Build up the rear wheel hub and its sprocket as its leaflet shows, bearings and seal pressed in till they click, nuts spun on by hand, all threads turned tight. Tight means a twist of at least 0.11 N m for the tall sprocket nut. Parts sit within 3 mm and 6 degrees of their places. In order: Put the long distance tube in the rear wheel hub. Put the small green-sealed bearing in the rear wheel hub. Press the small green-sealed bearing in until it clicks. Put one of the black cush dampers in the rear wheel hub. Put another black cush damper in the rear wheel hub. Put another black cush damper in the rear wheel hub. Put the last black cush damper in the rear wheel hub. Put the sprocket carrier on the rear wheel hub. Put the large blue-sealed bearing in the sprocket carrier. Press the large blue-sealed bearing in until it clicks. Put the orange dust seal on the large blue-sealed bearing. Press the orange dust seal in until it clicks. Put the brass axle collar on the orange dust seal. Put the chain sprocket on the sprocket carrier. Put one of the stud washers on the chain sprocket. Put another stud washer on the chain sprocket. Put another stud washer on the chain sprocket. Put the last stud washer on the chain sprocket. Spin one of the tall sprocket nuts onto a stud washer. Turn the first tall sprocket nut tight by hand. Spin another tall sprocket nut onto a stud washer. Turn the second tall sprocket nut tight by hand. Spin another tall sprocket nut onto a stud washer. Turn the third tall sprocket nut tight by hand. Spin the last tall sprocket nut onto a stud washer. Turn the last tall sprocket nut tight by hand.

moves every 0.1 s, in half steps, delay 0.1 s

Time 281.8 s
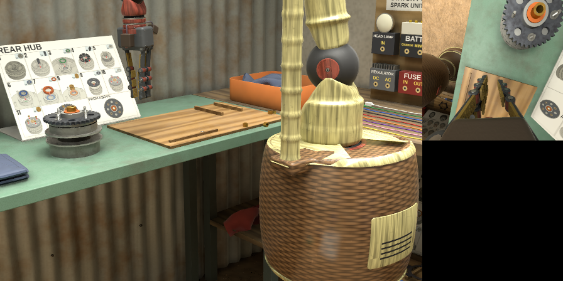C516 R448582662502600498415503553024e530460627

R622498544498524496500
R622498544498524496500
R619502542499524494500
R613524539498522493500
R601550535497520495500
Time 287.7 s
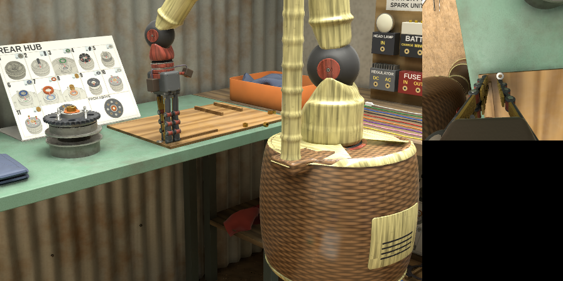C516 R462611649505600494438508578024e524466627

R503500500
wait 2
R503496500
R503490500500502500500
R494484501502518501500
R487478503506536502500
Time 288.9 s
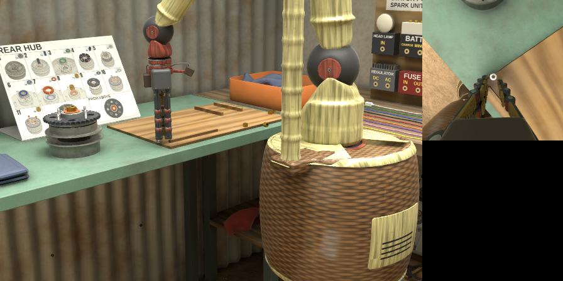C516 R458608650500600503501497600024e527464624

R496496502515584497500
R497498500514584496500
R494498501512580495500
R489500501511568493500
R483502502508550494500
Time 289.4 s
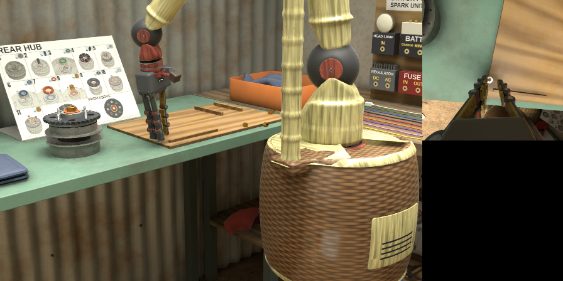C516 R456609650509599511561485578024e522466623

R487502503505528497500
R497500500
hold
hold
hold
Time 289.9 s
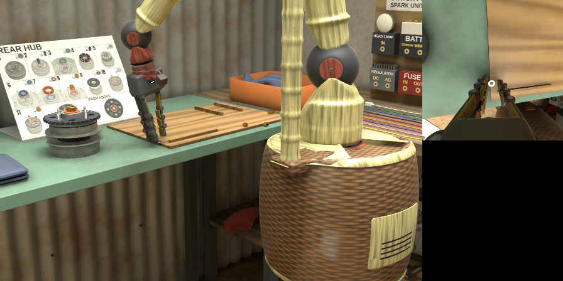C516 R454609650514598512573482566024e518468623

hold
R502504501
R500510503499502502500
R500512503
R502510501
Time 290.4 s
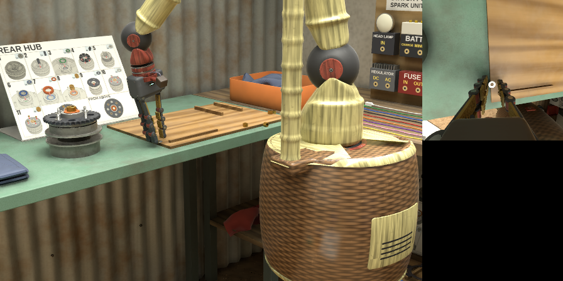C516 R454611651514598512574482565024e517469623

R503508500
R503504500
R503502500
R503502500500500500500
hold
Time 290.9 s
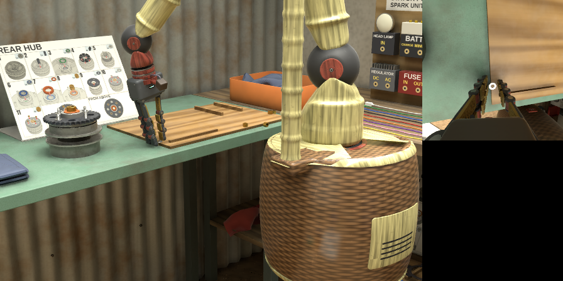C516 R454613651514598512574482565024e515470624

hold
R503500500
R503498500
hold
R501498498500500500496
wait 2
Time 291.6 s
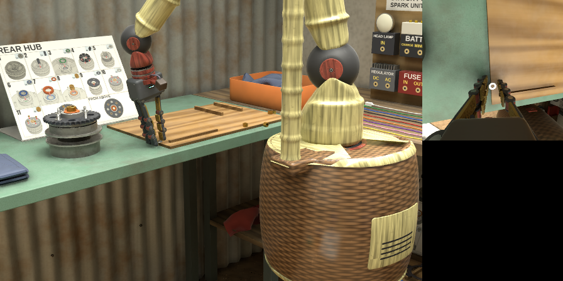C516 R454613651514598512574482565024e515470624

hold
hold
hold
R501500498499500502500
R503502500
hold
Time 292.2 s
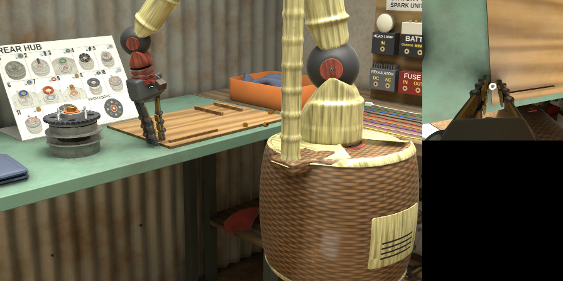C516 R454613651514598512574482565021e515470624

hold
R501502498499500502497
hold
hold
hold
hold
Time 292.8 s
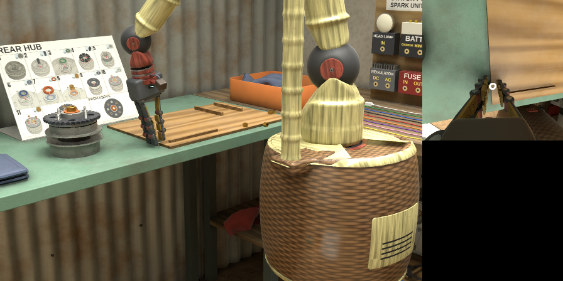C516 R454613651514598512574482565019e515470624

hold
R503502497500500500497
hold
hold
R504502498499498502496
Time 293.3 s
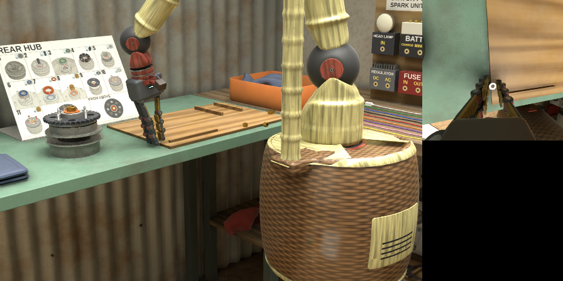C516 R454613651514598513574481564018e515470624

R503502500499498502509
R503502500499500502500
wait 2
R503500500
hold
R503498500
hold
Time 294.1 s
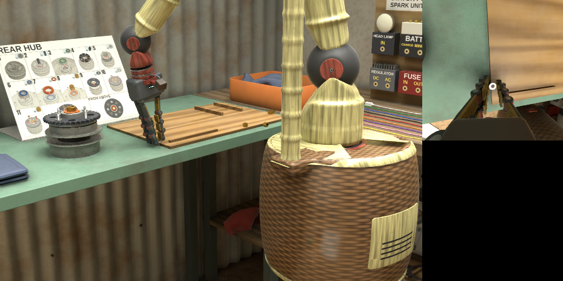C516 R454613651514598512574482565018e515470624

R503496500
R503492500
R503488500
hold
hold
hold
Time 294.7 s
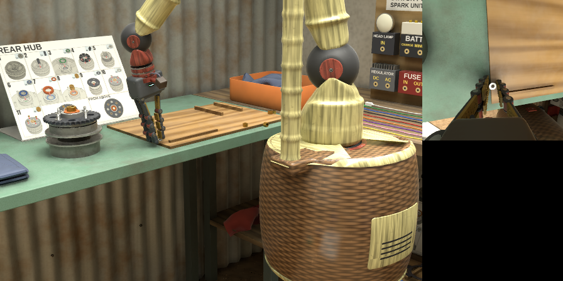C516 R454612651514598512574482565018e516469624

hold
R501492498
R501486498
R503482500
R506484499500502500500
R518486500500518500500
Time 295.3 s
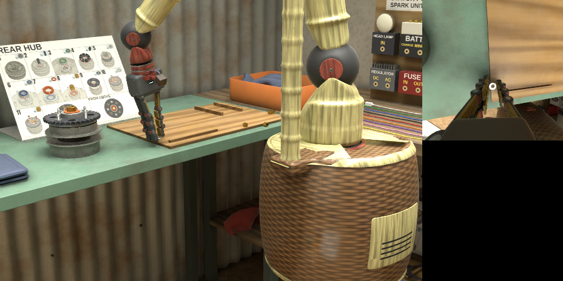C516 R454609651513598512574482565018e518468623

R530488502500538500500
R530490504500560500500
R523492504500576500500
R517496501500584500500
R516498500500586500500
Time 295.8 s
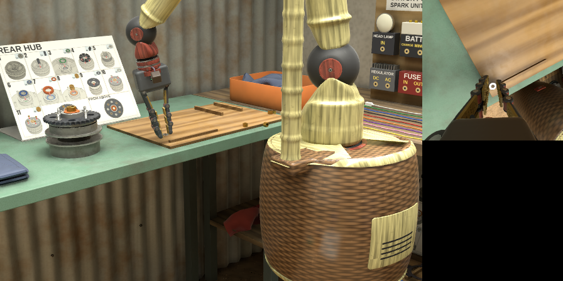C516 R459608651517598503597482517018e520467626

R517498498500586500500
R517498498500586500500
R517496498500586500500
R517498501500584500500
R522504502500570500500
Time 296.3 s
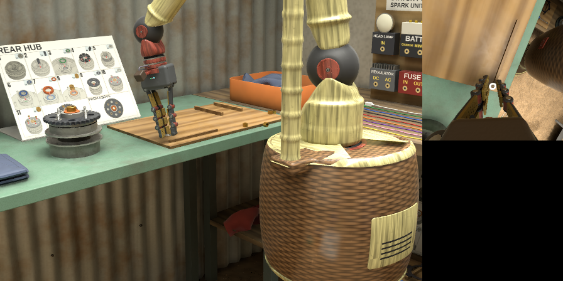C516 R463608651515598491585482450018e522467629

R526508503500550500500
R518508500500528500500
R508506499
R504506498
R503502500502500501510
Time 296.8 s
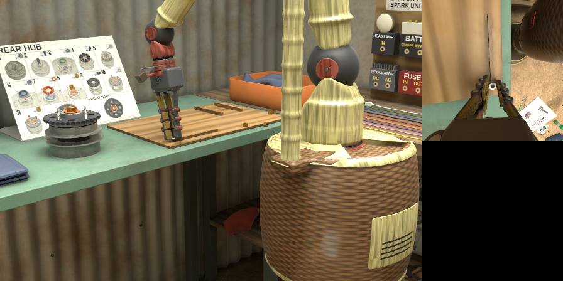C516 R466611651512598486565482426018e524467631

R503500500502500501509
R503498500
hold
Re485500506
hold
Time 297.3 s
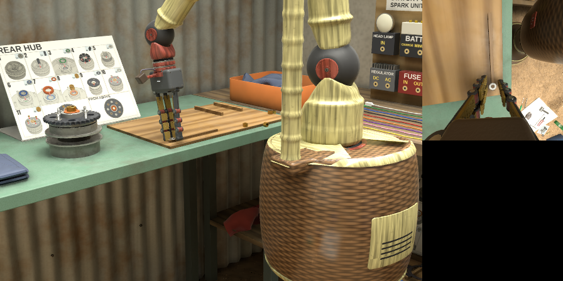C516 R466611652512598487565482426027e524467631

hold
R504496498508500506500
R503496497515500513500
R504496495519500518500
R504496498517500517489
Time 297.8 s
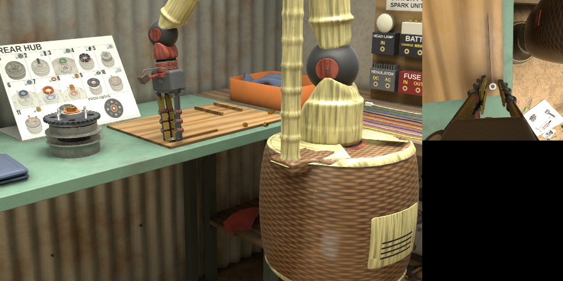C516 R466611651504600495566493425027e528464627

R504498498511500509500
R501498498505500504500
hold
R503496500
hold
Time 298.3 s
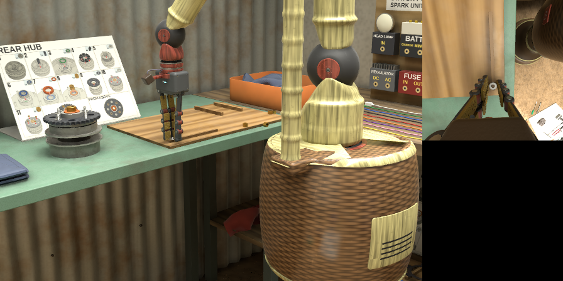C516 R466611651500600500566500425018e531463625

hold
hold
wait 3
R504496501
hold
hold
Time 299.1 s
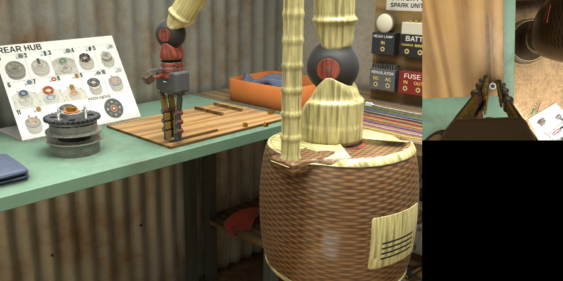C516 R467611651500600500566500425018e531463625

hold
R504492498
R503482500500498500500
R501456498501488498500
R497428497503474497500
R488404495505450497500
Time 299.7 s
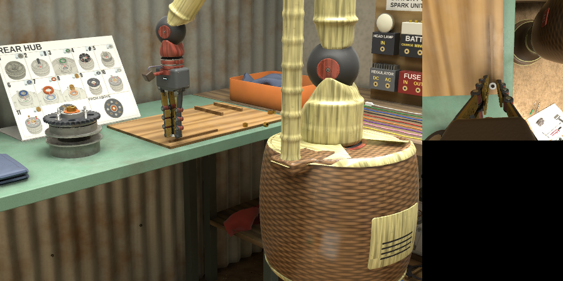C516 R466605651501600501570500429018e535460623

R475392492507428495500
R455398486509414495500
R434414479512410495500
R418446473513408497500
R405470470511408499500
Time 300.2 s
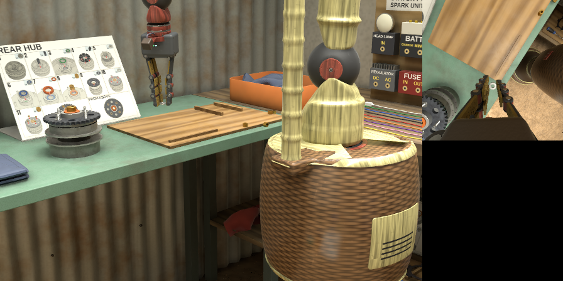C516 R455582647501599510599501488018e539456617

R403488469512408502500
R400494467510408503500
R400496464509408508500
R396496463508410509500
R394500464507414511500
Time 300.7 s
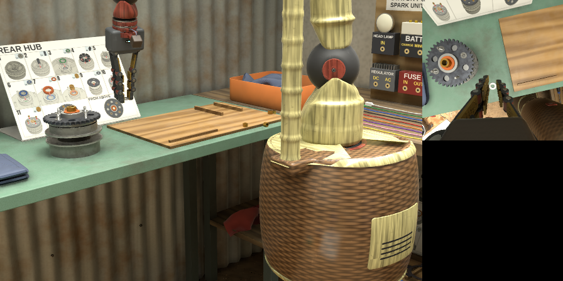C516 R429579639488598516576499565018e527460615

R397504464504422511500
R415514471502440510500
R438518477501462508500
R467514486501482506500
hold
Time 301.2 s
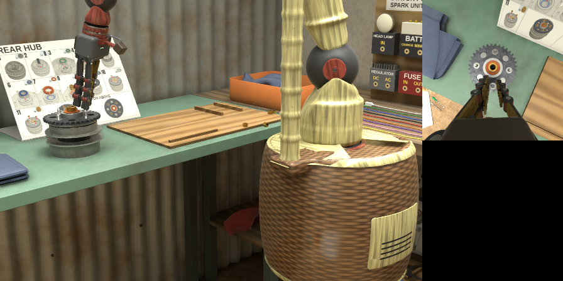C516 R407583632475596509533499594018e516466615

hold
hold
R514500499
R523504498
R520504498
